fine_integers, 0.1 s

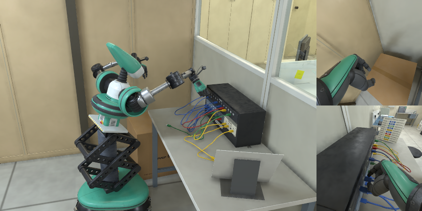R 680 -258 953, 52 -20 -83, -39 -92 -2, 6, tips 6 35 121, 15 67 125, 7 45 63, -10 43 56, -22 42 51. L 490 345 962, 14 -17 -98, -76 -65 0, 14, tips 15 -27 124, 15 -68 126, 6 -43 74, -10 -40 66, -21 -39 59. Base. Camera -693 -1769 1776, 48 77 -41, 85 -53 0
68018,-25778,95282,28548,-5864,8772,561,590,3535,12061,1494,6720,12550,667,4473,6288,-1000,4307,5562,-2189,4180,5067,49017,34480,96242,27497,-12740,3052,1378,1505,-2659,12403,1513,-6761,12561,646,-4312,7427,-1006,-3991,6584,-2146,-3853,5941,0,0,0

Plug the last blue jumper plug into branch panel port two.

66735,-25472,94996,28358,-4986,9627,848,402,3272,12131,1495,6727,12548,663,4479,6288,-1016,4334,5546,-2123,4098,5122,49026,34502,96221,27502,-12736,3054,1386,1515,-2639,12406,1496,-6788,12553,640,-4323,7449,-1009,-3993,6554,-2121,-3853,5941,22,0,4
